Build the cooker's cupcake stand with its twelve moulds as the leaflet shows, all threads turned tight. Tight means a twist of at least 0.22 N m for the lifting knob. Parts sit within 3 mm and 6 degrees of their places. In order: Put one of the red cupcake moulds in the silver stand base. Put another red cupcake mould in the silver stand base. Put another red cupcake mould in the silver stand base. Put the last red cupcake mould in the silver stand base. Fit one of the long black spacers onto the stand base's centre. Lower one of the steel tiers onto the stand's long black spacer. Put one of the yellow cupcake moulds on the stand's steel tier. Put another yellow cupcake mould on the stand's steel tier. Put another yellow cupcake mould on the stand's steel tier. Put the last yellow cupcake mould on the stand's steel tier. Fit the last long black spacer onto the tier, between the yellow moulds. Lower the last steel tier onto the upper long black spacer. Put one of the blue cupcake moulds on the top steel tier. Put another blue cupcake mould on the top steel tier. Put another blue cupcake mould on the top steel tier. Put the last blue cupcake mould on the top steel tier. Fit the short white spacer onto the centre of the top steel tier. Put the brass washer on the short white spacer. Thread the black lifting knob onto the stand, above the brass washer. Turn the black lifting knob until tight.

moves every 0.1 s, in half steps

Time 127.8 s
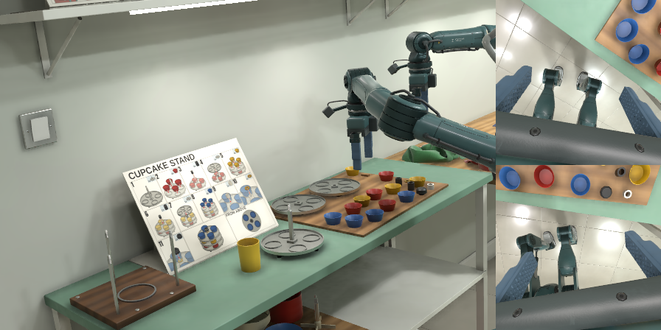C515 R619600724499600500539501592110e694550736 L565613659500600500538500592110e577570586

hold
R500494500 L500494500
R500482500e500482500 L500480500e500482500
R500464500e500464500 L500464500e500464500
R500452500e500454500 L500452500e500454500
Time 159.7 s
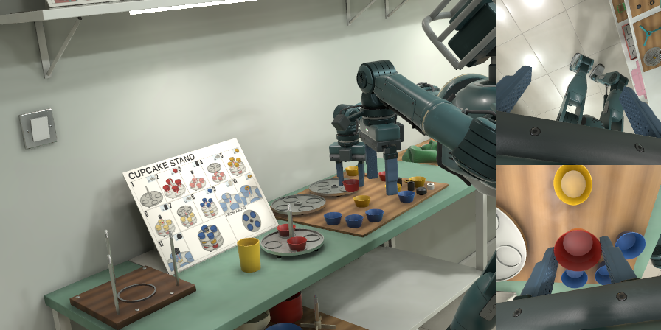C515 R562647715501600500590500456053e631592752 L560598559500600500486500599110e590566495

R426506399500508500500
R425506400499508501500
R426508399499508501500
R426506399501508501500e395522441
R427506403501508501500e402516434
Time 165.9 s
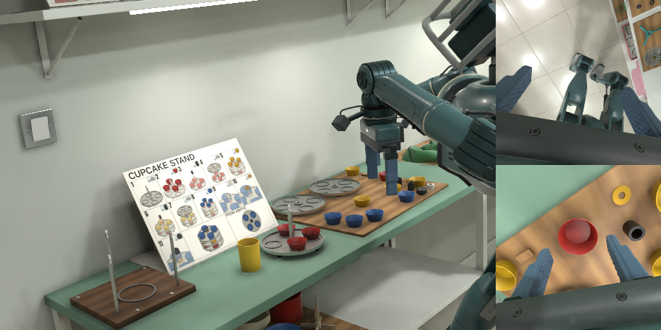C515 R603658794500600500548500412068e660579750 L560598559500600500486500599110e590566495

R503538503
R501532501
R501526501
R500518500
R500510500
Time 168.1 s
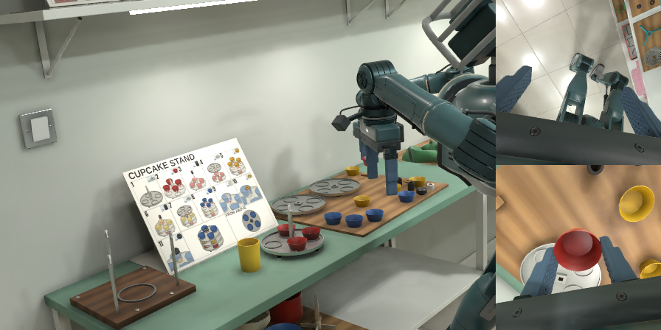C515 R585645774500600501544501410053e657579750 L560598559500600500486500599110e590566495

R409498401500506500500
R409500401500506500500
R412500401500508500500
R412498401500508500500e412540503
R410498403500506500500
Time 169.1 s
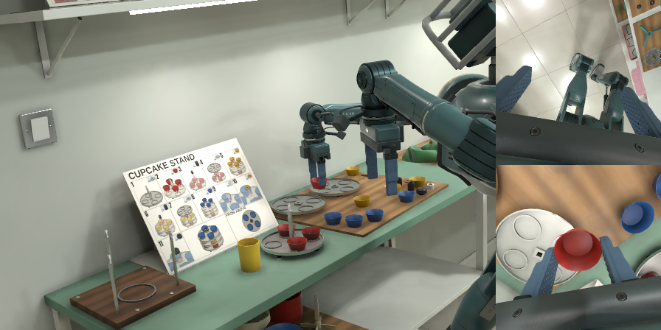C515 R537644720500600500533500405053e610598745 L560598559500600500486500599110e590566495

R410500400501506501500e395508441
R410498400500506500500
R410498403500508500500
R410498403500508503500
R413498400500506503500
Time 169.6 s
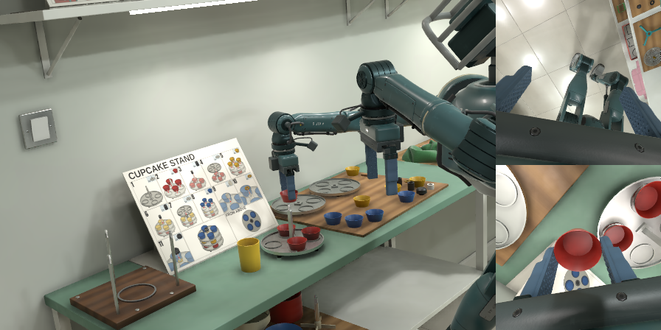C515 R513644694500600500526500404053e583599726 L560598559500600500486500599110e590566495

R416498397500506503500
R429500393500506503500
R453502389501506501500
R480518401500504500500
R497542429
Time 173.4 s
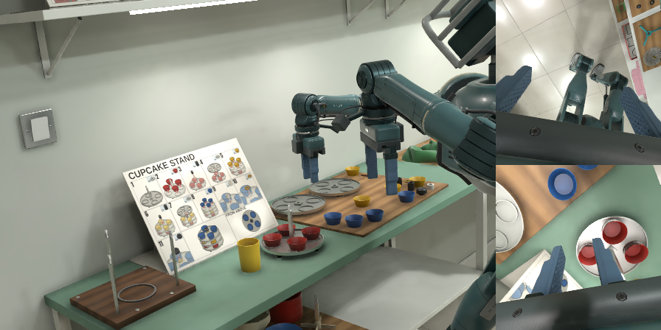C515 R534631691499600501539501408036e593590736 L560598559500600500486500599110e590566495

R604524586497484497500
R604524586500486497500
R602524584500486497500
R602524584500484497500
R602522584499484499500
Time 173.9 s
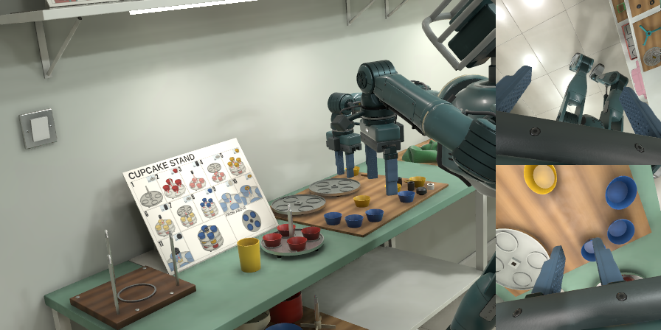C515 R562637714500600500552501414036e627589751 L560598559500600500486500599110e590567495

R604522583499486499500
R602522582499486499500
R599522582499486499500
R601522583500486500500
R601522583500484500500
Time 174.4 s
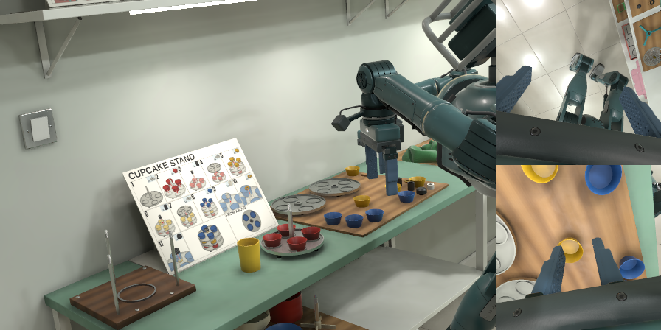C515 R586643734500600500562500421036e663580749 L560598559500600500486500599110e590567495

R599522582500486500500
R595520580500488500500
R585522570500492497500
R572528558500494497500
R551534542e524498484
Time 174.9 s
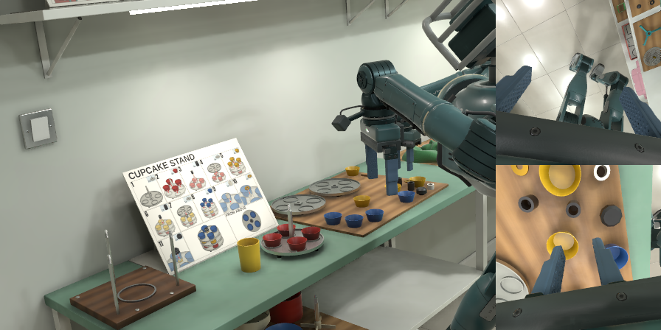C515 R613650756500600500570500429036e683573738 L560598559500600500486500599110e590567495

R530538527e511504494
R514530514
R507516504
hold
hold
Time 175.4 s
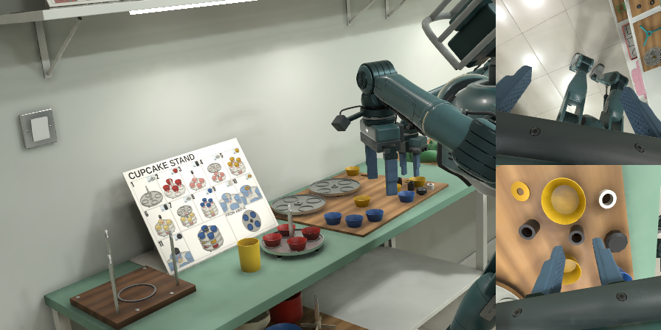C515 R618656760500600500571500429036e684573738 L560598559500600500486500599110e590566495

hold
R500518503
R500536506
R500538506
R500526503500500503500
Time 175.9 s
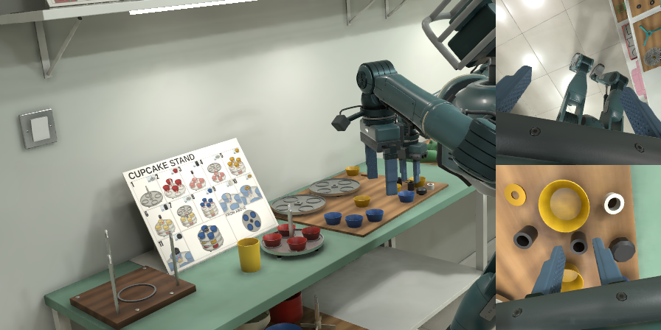C515 R618662761500600500571500429036e682574739 L560598559500600500486500599110e590566495

R500514500
R500504500500500500500
hold
hold
R500500500500500500479
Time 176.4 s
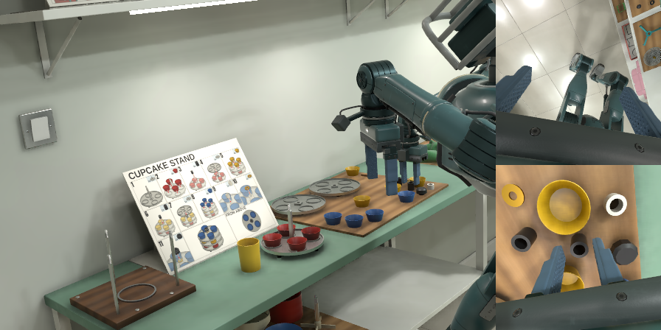C515 R618663761500600500570500429036e682574740 L560598559500600500486500599110e590566495

hold
hold
hold
hold
hold
R500494500500500500491
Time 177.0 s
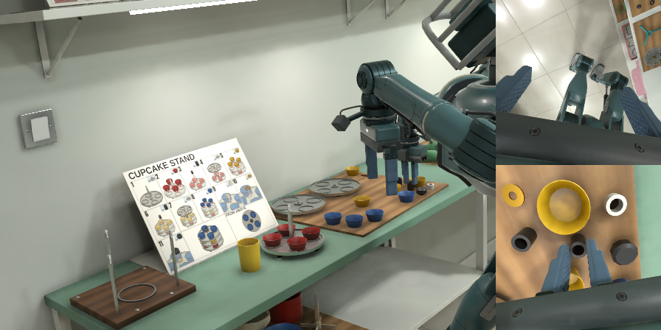C515 R618663761500600500571500429021e682574740 L560598559500600500486500599110e590566495

R500466500
R497438494e520496486
R474426475500498500500e508500494
R447430451500496500500e484504510
R426452432500496500500e463510526
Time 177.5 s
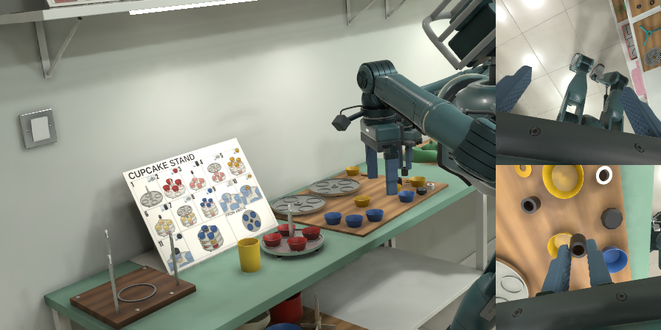C515 R610647753500600500572500430021e683573739 L560598559500600500486500599110e590566495

R415472421500494500500e437520538
R408482417500494500500e422524544
R408484417500494500500e408530544
R409484416500494500500e401536540
R409482418500494500500
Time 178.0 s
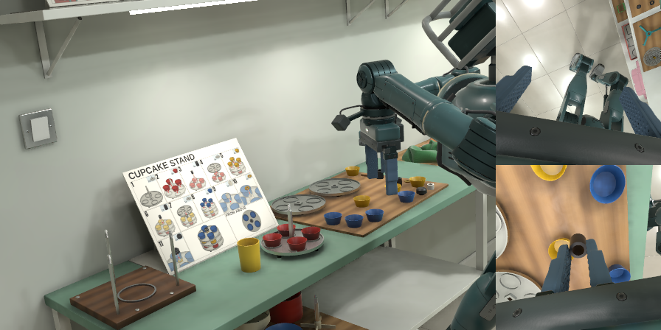C515 R588642733500600500575500434021e661580749 L560598559500600500486500599110e590566495

R409482418500494500500
R408482417500492500500
R408482417500492500500
R408482417500494503500
R410482417500494503500
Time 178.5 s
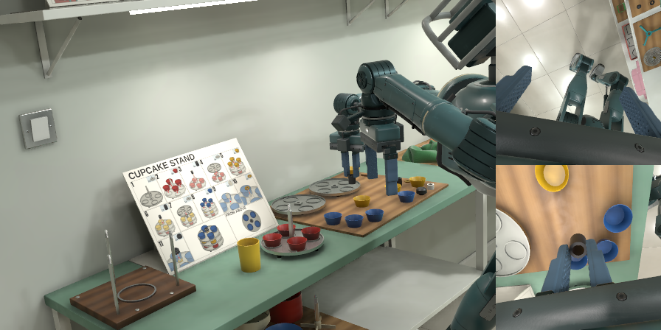C515 R561637708500600500579500439021e626590751 L560598559500600500486500599110e590566495

R410484417500494500500
R408482417500494500500e375506450
R409482416500492500500
R409482416500492503500
R410484417500494503500
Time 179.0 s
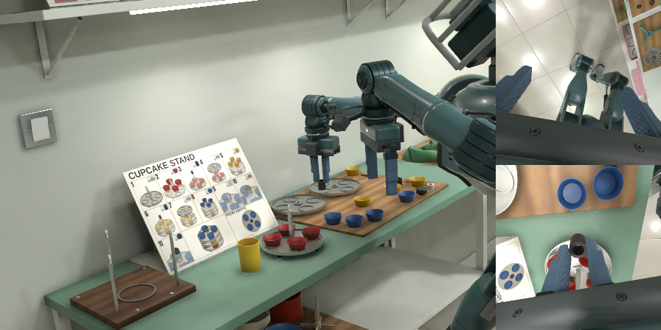C515 R537632686500600500583500444021e594592737 L560598559500600500486500599110e590566495

R413486423499494501500
R419490425
R429496435500498503500
R440500447501498501500
R453502459
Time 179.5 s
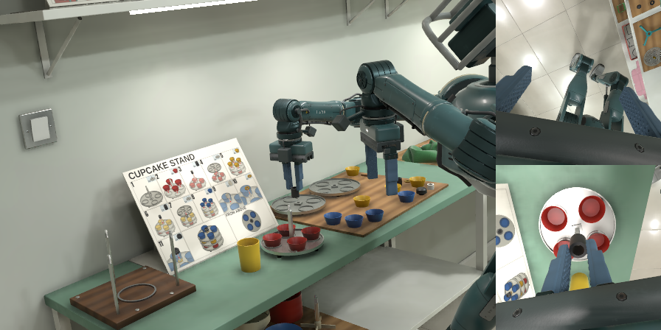C515 R518631668501600500584499446021e575590717 L560598559500600500486500599110e590566495

R464504470
R480502486
hold
R500500500
hold
hold
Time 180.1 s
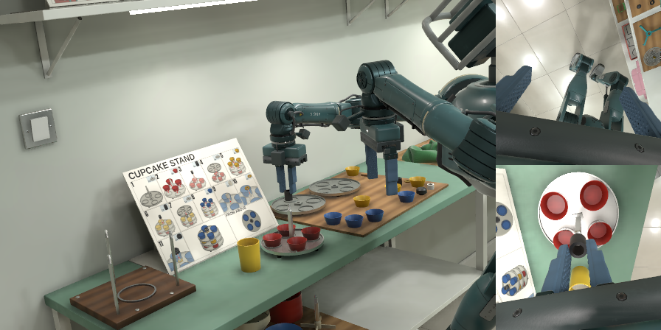C515 R514631665500600500584500446021e572590711 L560598559500600500486500599110e590566495

R500504500
R500510500499500501500
R499512499
R499510499
R499510499
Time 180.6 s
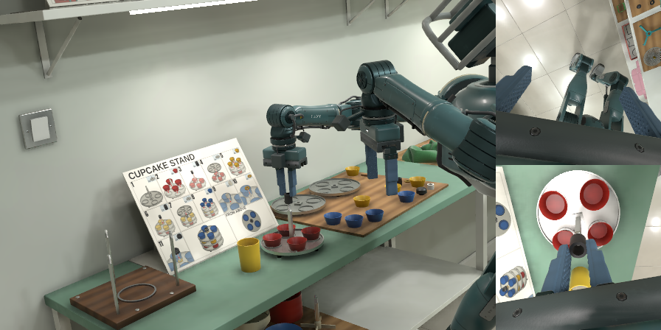C515 R514633665499600500584500446021e572591712 L560598559500600500486500599110e590566495

R500512500
R500512500
R501512501
R500510500
R500510500
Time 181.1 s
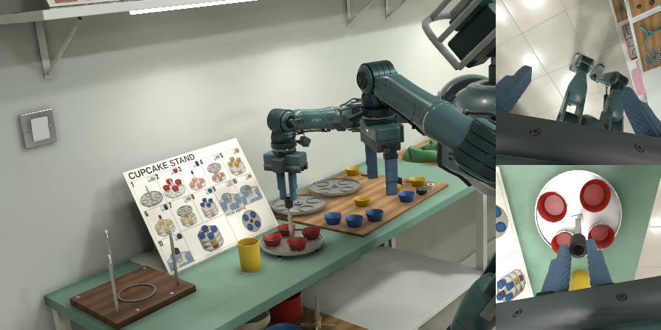C515 R514636665499600500584500446021e572592712 L560598559500600500486500599110e590566495

R500510500
R500512500
R500512500
R500510500499500499500
R500510500
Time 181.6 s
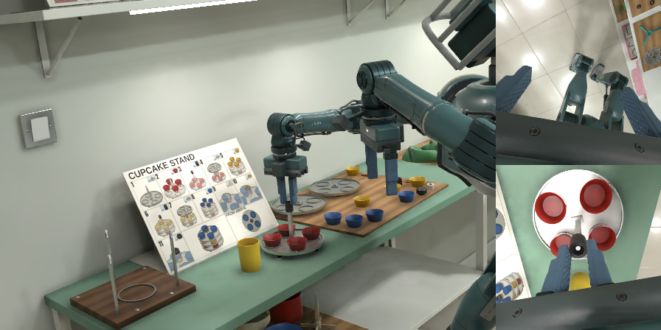C515 R514639665500600499584500446021e573594712 L560598559500600500486500599110e590566495

R500510500
hold
R500502500
hold
hold
R500516500
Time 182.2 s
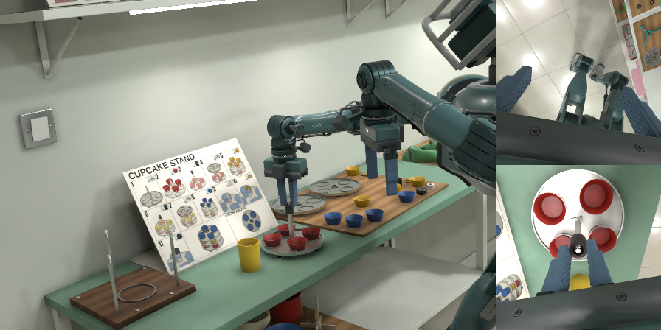C515 R514641665500600499584500446021e573595712 L560598559500600500486500599110e590566495

R500532500
R500542500
R499544501
R499544499
R499544499
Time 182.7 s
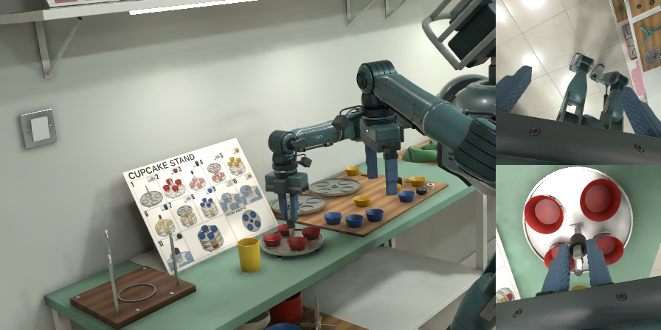C515 R514652665500600499584499446021e573599712 L560598559500600500486500599110e590566495

R500542500
R500538500
R500530500
R500520500
R500510500
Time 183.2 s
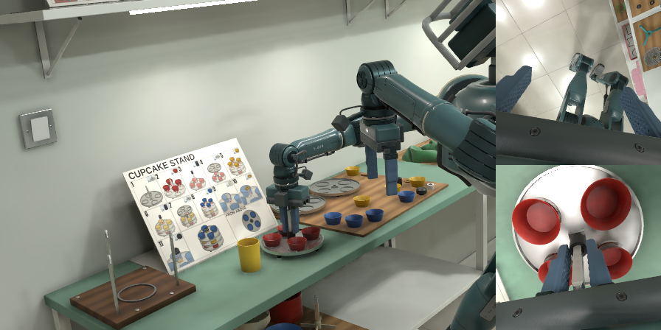C515 R514660665500600499584500446021e574603711 L560598559500600500486500599110e590566495

hold
hold
R500500500500500500510
R500500500500500500507
hold
hold
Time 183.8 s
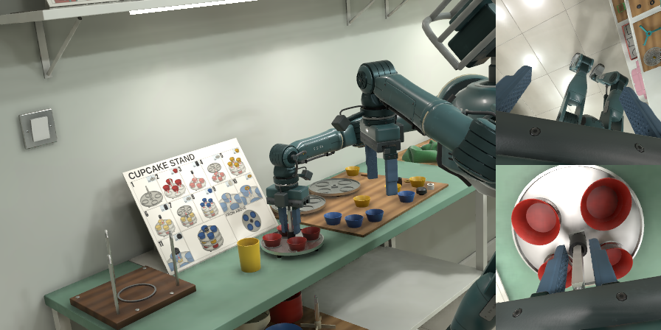C515 R514660665500600499584500446028e574603711 L560598559500600500486500599110e590566495

R500482500
R500448500
R500412500
R501386501500496500500
R503398528500494500500
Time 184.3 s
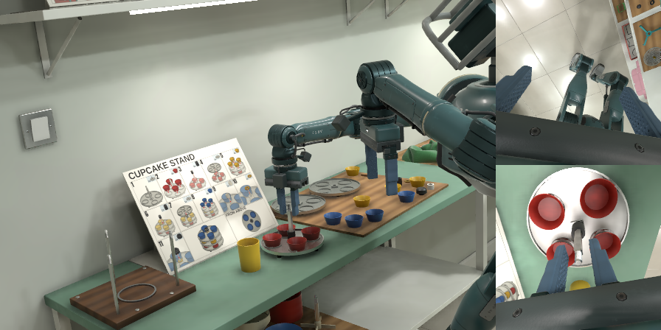C515 R514643665500600499585500447028e573596712 L560598559500600500486500599110e590566495

R507440572500492500500
R513484609501492499508
R515512624501492499500
R515526624500492500500
R513530626500492500500
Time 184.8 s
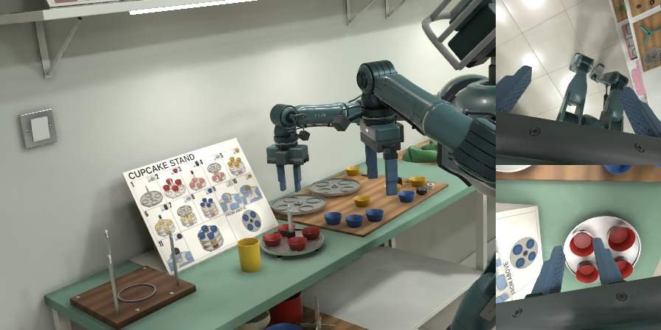C515 R517638692499600499589500454036e583593727 L560598559500600500486500599110e590567495

R513528626500492500500
R513528626500492500500
R513528623500492500500
R512526619500492500500
R512528605500494500500
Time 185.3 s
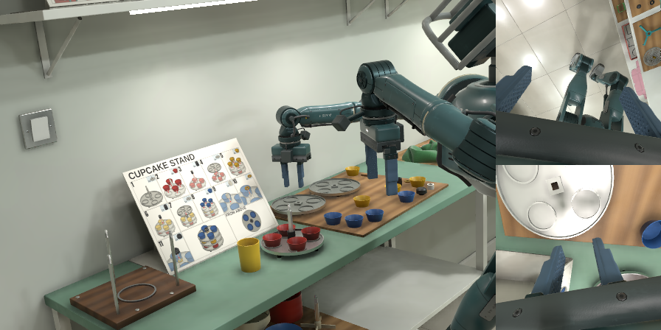C515 R521646725500600499592500461036e595595737 L560598559500600500486500599110e590567495

R510534586500496500500
R507536564
R504538538
R502532518
hold
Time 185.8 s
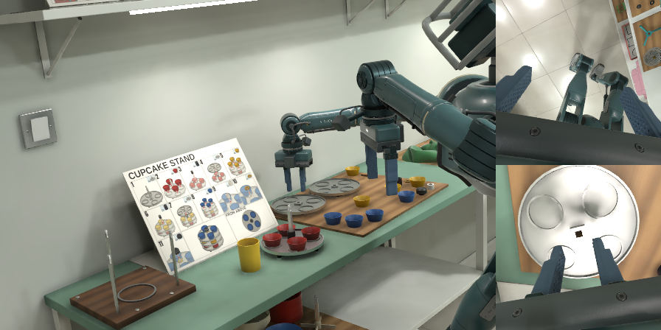C515 R523655741500600499593500462036e598597739 L560598559500600500486500599110e590567495

hold
hold
hold
R500520500
R503538500501500499500
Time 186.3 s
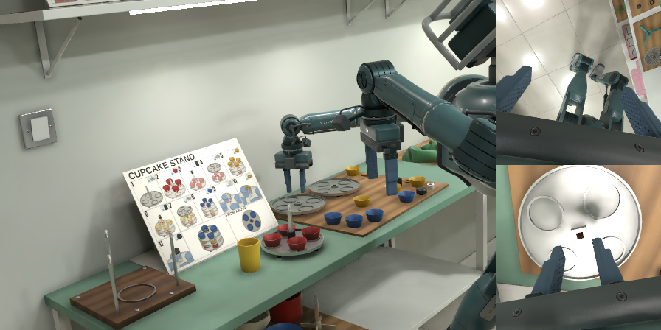C515 R522657741500600499593500462036e598598739 L560598559500600500486500599110e590566495

R503542500
R501536501
R501530501
R500520500
R500510500
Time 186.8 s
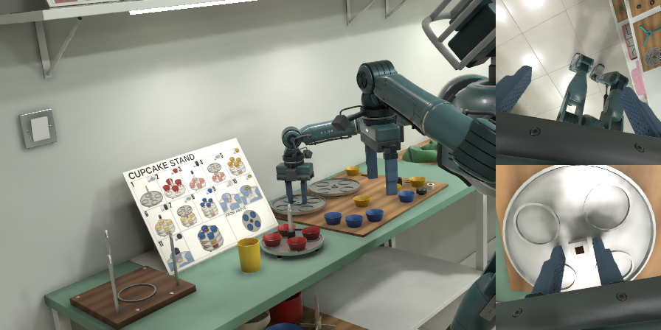C515 R523666741500600500593500462036e597601738 L560598559500600500486500599110e590566495

hold
hold
R500500500500500500478
hold
hold
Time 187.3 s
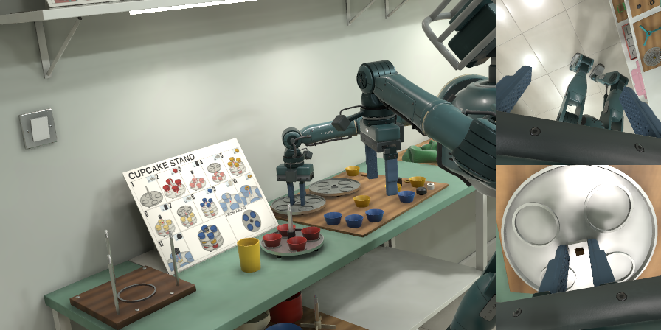C515 R523666741500600500593500462022e597601738 L560598559500600500486500599110e590566495

hold
R500494500
R501466499
R500430497501500501490
R499400490501502501500
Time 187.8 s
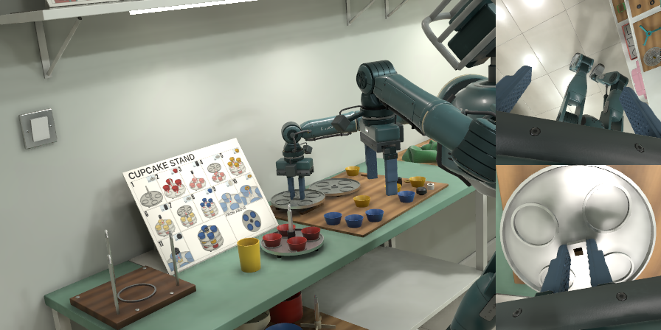C515 R523659741500600500593500462021e598599739 L560598559500600500486500599110e590566495

R497386480500504500500
R496386456499506499500
R494400432499508499500
R490428405500508500500
R487456388500508500500
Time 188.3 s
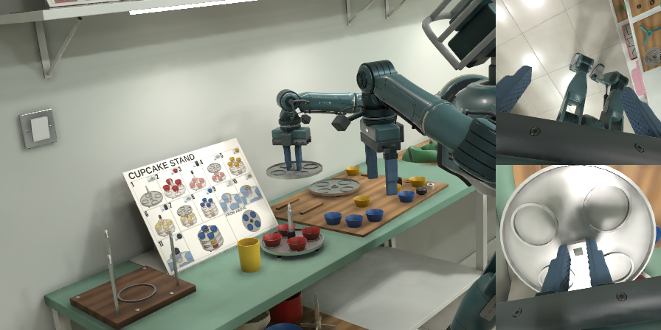C515 R522634729500600500591500457021e595590738 L560598559500600500486500599110e590566495

R485484378500508500500
R485502376500508500500
R485514376500508500500
R485516376500508500500
R487516380500508500500
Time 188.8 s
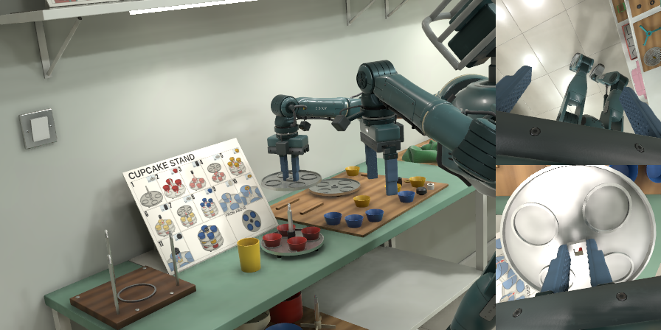C515 R517633693500600500587500450021e583591727 L560598559500600500486500599110e590566495

R487514388500508500500
R488512404
R490508419
R493506436
R494504452
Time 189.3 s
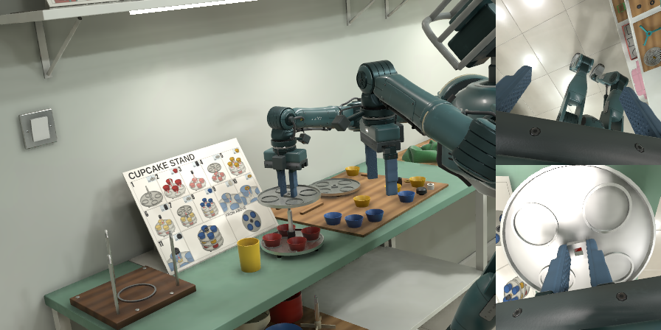C515 R515636668500600501585500447021e573593713 L560598559500600500486500599110e590566495

R497502475
hold
hold
hold
hold
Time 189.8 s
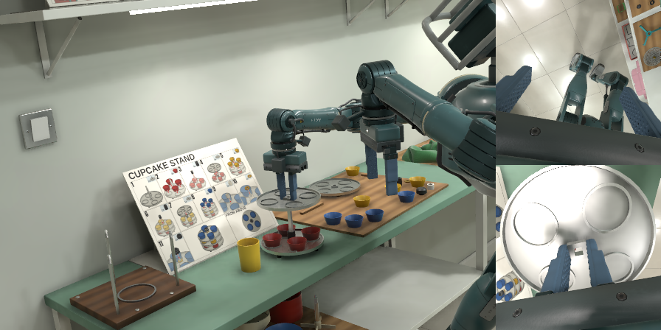C515 R514636665500600500585500447021e572593711 L560598559500600500486500599110e590566495

R500502500500502500500
R500506500
R500508500
R500508500
R500510500
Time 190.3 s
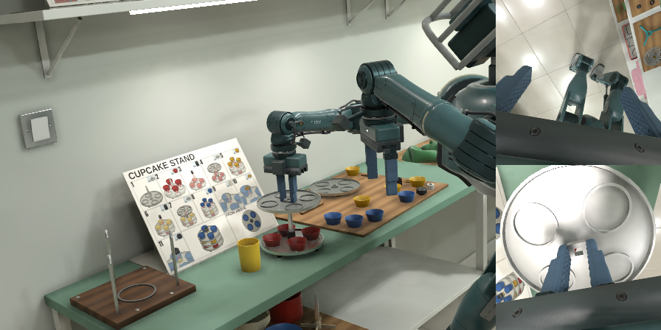C515 R514638665500600500584500446021e572594711 L560598559500600500486500599110e590566495

R500510500
R500510500
R500510500
R500510500
R499508501
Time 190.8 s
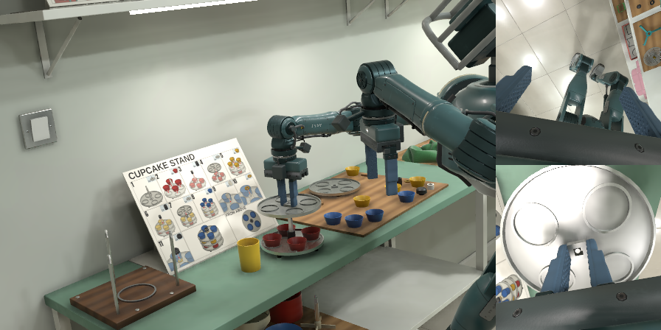C515 R514641665500600500584500446021e572595711 L560598559500600500486500599110e590566495

R500508500
R500510500
R500510500
R500510500
R500510500
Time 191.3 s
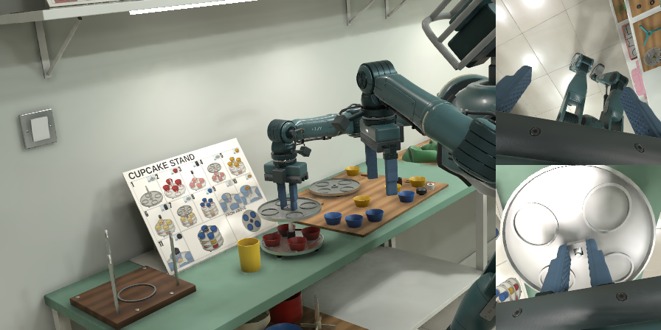C515 R514644665500600500584500446021e573596711 L560598559500600500486500599110e590566495

R500510500
R500506500
hold
hold
R500514500
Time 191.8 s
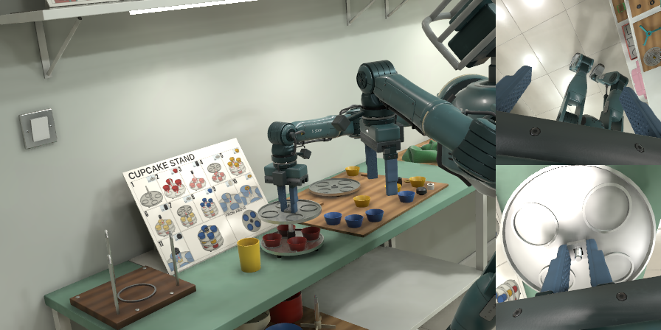C515 R514645665500600500584500446021e573597711 L560598559500600500486500599110e590566495

R500530500
R500538500
R500538500
R500534500
R500532500
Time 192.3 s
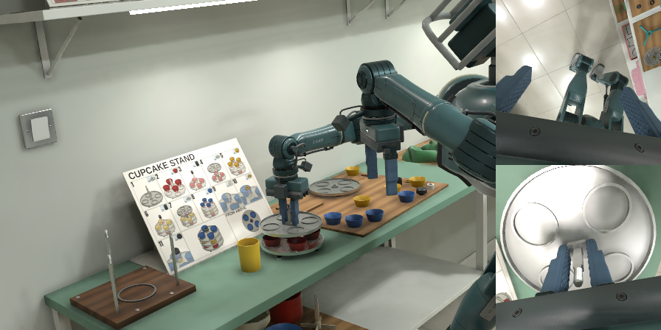C515 R514655665500600500584500446021e573601711 L560598559500600500486500599110e590566495

R500524500
R500516500
R501508499
hold
R500500500
hold
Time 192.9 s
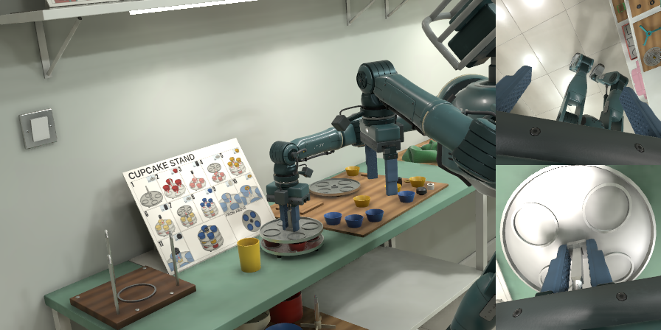C515 R514658665500600500584500446021e574603711 L560598559500600500486500599110e590566495

R500500500499500499510
R500500500500500500507
R500500500500500500500
hold
R500494500
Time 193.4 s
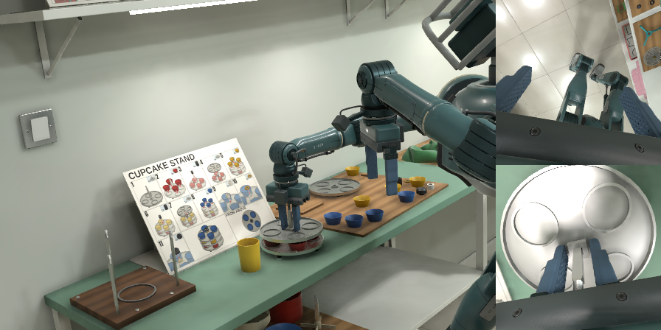C515 R514658665500600500584500446028e574603711 L560598559500600500486500599110e590566495

R500466500
R500432500
R501400501500496500500
R510392510500492500500
R536424541500490500500
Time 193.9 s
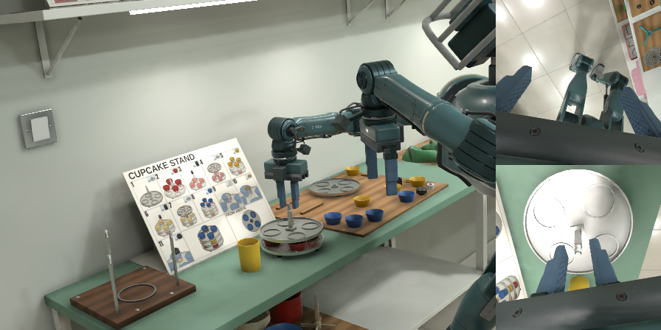C515 R515639666500600500586500449028e573594713 L560598559500600500486500599110e590566495

R565470573500488500540
R581504592500486500500
R584520594500486497500
R584526594500486497500
R585528596500486497500
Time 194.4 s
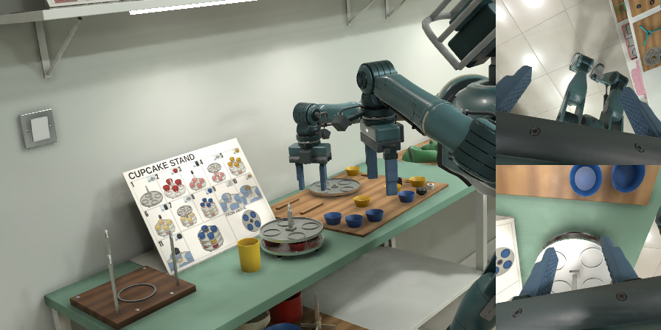C515 R535638688500600500591500460059e592595735 L560598559500600500486500599110e590567495

R585528596499488499500
R585526593499488499500
R585526593501486499500
R582524593501486499500
R580524590499488499500
